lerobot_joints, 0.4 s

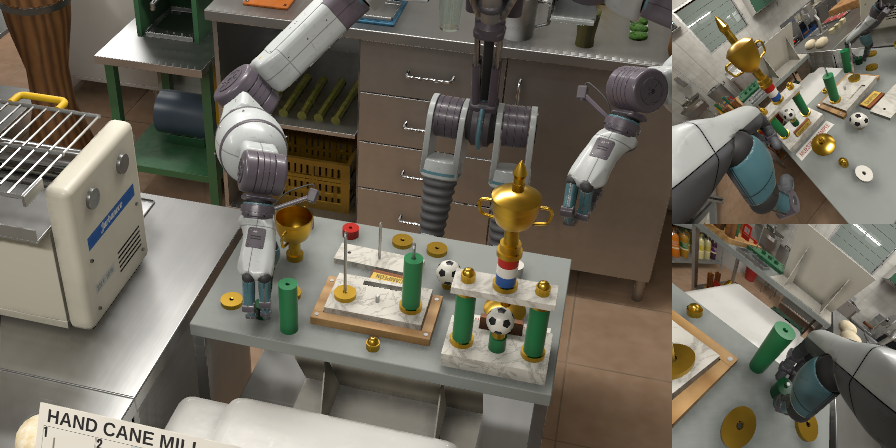R joints 48 40 -35 91 37 -68 23, 784 -292 30, 1 -1 -100, 99 10 0, 21, tips 21 37 153, 34 79 155, 9 78 154. L joints 71 72 -61 127 61 -65 38, 577 269 205, 0 0 -100, -94 33 0, 29, tips 24 -24 133, 24 -92 135, 9 -54 93. Torso joints 552. Base. Camera 2157 236 1273, -78 -22 -58, -27 96 0
{"right_j1.pos": 47.9, "right_j2.pos": 39.8, "right_j3.pos": -35.1, "right_j4.pos": 91.4, "right_j5.pos": 36.7, "right_j6.pos": -68.1, "right_j7.pos": 23.2, "right_grip.pos": 18, "right_thumb_x.pos": 21.3, "right_thumb_y.pos": 36.8, "right_thumb_z.pos": 152.9, "right_index_x.pos": 34.3, "right_index_y.pos": 78.9, "right_index_z.pos": 154.8, "right_middle_x.pos": 9.0, "right_middle_y.pos": 78.4, "right_middle_z.pos": 154.2, "left_j1.pos": 70.7, "left_j2.pos": 72.0, "left_j3.pos": -61.3, "left_j4.pos": 127.4, "left_j5.pos": 61.4, "left_j6.pos": -64.9, "left_j7.pos": 37.6, "left_grip.pos": 25, "left_thumb_x.pos": 24.3, "left_thumb_y.pos": -23.7, "left_thumb_z.pos": 133.4, "left_index_x.pos": 24.4, "left_index_y.pos": -92.4, "left_index_z.pos": 134.9, "left_middle_x.pos": 8.5, "left_middle_y.pos": -54.5, "left_middle_z.pos": 92.6, "t1.pos": 551.9, "forward.pos": 0.0, "left.pos": 0.0, "turn_left.pos": 0.0}

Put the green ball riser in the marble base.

{"right_j1.pos": 50.9, "right_j2.pos": 40.5, "right_j3.pos": -34.0, "right_j4.pos": 93.8, "right_j5.pos": 38.7, "right_j6.pos": -73.0, "right_j7.pos": 23.2, "right_grip.pos": 6, "right_thumb_x.pos": 24.3, "right_thumb_y.pos": 67.3, "right_thumb_z.pos": 141.7, "right_index_x.pos": 31.0, "right_index_y.pos": 61.9, "right_index_z.pos": 148.8, "right_middle_x.pos": 7.9, "right_middle_y.pos": 65.2, "right_middle_z.pos": 148.3, "left_j1.pos": 70.6, "left_j2.pos": 72.0, "left_j3.pos": -61.3, "left_j4.pos": 127.4, "left_j5.pos": 61.4, "left_j6.pos": -64.9, "left_j7.pos": 37.6, "left_grip.pos": 25, "left_thumb_x.pos": 24.3, "left_thumb_y.pos": -23.0, "left_thumb_z.pos": 133.9, "left_index_x.pos": 24.3, "left_index_y.pos": -92.5, "left_index_z.pos": 134.9, "left_middle_x.pos": 8.6, "left_middle_y.pos": -54.7, "left_middle_z.pos": 92.2, "t1.pos": 552.1, "forward.pos": 0.0, "left.pos": 0.2, "turn_left.pos": 0.0}
